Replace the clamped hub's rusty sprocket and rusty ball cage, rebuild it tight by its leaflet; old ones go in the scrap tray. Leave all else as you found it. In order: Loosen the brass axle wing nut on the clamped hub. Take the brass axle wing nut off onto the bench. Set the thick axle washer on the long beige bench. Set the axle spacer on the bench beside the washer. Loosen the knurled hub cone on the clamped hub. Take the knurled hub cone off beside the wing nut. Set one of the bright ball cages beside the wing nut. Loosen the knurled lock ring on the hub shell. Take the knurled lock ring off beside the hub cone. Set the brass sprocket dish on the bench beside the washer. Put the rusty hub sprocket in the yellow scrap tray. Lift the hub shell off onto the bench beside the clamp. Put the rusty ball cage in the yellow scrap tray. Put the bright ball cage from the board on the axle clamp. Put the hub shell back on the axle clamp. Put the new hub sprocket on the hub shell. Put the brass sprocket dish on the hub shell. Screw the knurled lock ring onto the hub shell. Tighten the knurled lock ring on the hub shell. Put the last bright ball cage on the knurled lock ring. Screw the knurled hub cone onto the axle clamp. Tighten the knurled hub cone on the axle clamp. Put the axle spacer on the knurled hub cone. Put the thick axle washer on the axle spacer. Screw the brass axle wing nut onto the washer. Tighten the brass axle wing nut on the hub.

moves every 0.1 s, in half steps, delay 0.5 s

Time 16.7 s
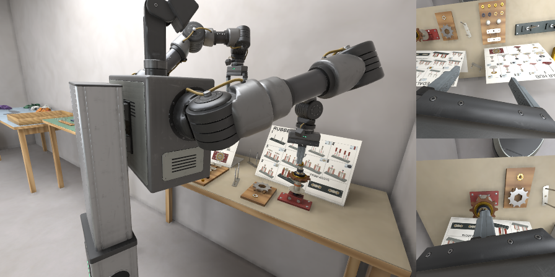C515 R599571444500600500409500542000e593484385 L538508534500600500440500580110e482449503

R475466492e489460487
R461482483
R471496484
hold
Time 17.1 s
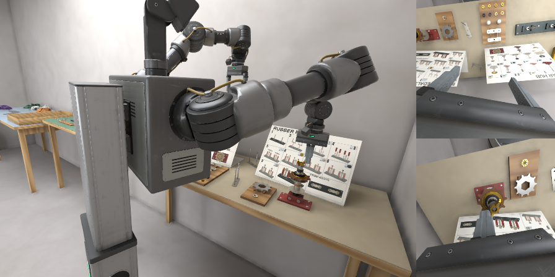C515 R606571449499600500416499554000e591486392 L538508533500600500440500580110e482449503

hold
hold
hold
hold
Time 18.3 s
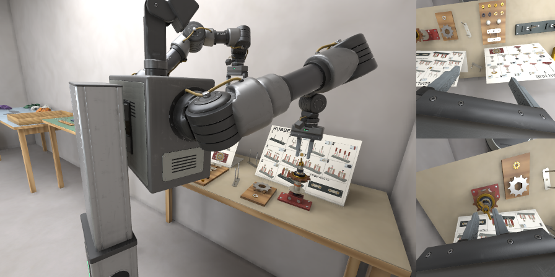C515 R601566449500600500417500555030e589480390 L538508534500600500440500580110e482449503

R500528500500484500500
R500536500500494500500
R500534500
R500522500
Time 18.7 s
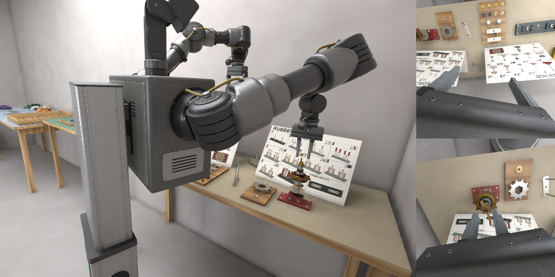C515 R601566449500600500409500543030e589479390 L538508534500600500440500580110e482449503

hold
hold
R500498500500500500479
hold
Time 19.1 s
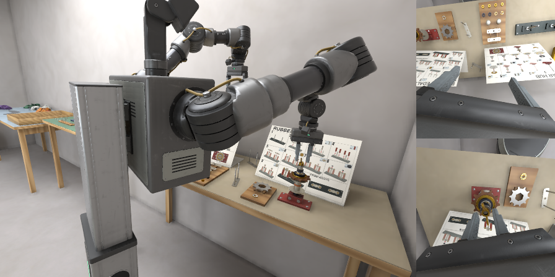C515 R601571449500600500404500529030e590482391 L538508534500600500440500580110e482449503

hold
hold
hold
hold
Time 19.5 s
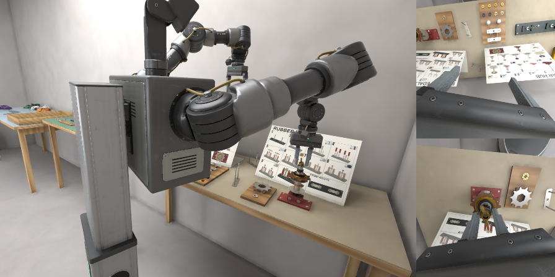C515 R601574449500600500404500529030e590484391 L538508534500600500440500580110e482449503

R500500500500454500500e492482503
R500500500500408500500
R500500500500382500500e492484505
R500500500500380500500
R500500500500380500500e502504500
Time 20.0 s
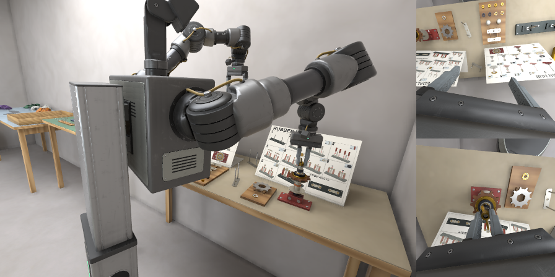C515 R601574449500600500404500529018e590484391 L538508534500600500440500580110e482449503

R500500500500382500500
R498500500500380500500e502504498
R498500500500380500500
R500500500500382500500e502504500
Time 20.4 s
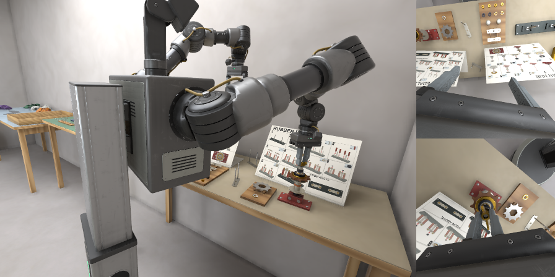C515 R601574449500600500409500459018e588480392 L538508534500600500440500580110e482449503

R500498500500388500500
R500496500500428500500
R498492500500470500500
hold
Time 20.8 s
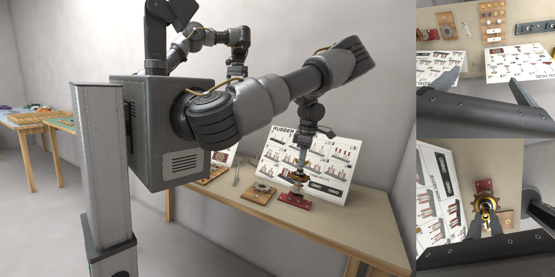C515 R601574449500600500459500409018e589480392 L538508534500600500440500580110e482449503

hold
R500498500
hold
hold
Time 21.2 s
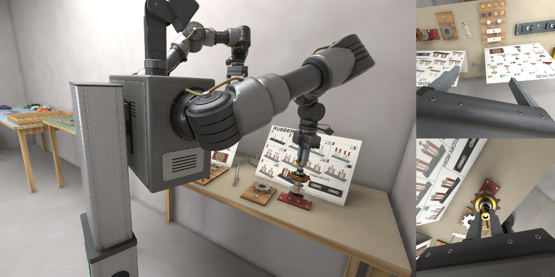C515 R601573449500600500521500402018e588479392 L538508534500600500440500580110e482449503

hold
R500490500
R500480498
R507474489500506500500
R516478475500516500500
R529504458500526500500
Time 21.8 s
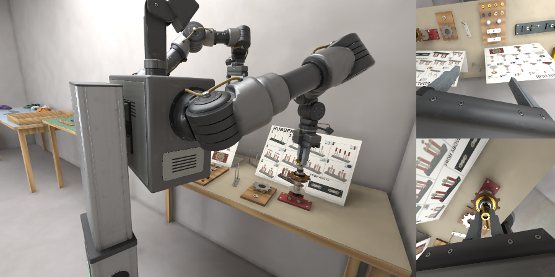C515 R601573449500600500521500402018e588479392 L538508534500600500440500580110e482449503

R543534443500536500500e532536452
R554560428500544500500e541558441
R561570421500552500500
R561574417500554500500
